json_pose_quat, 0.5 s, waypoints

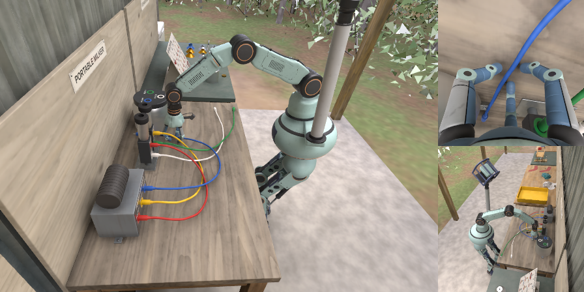R 566 240 838, 0 0 -100, 0 100 0, 36, tips 0 -26 146, 23 13 147, -23 13 146. Base. Camera 215 1187 1607, 10 -77 -63, -98 -20 8
{"arm": {"position": [0.566, 0.240, 0.838], "rotation": [0.001, 0.002, -1.000, 0.001], "gripper": 0.036, "thumb": [0.000, -0.026, 0.146], "index": [0.023, 0.013, 0.147], "middle": [-0.023, 0.013, 0.146]}, "base": [0.000, 0.000, 0.000]}

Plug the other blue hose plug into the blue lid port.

{"arm": {"position": [0.566, 0.240, 0.837], "rotation": [0.000, 0.002, -1.000, 0.000], "gripper": 0.024, "thumb": [0.000, -0.019, 0.146], "index": [0.016, 0.010, 0.147], "middle": [-0.016, 0.009, 0.146]}}
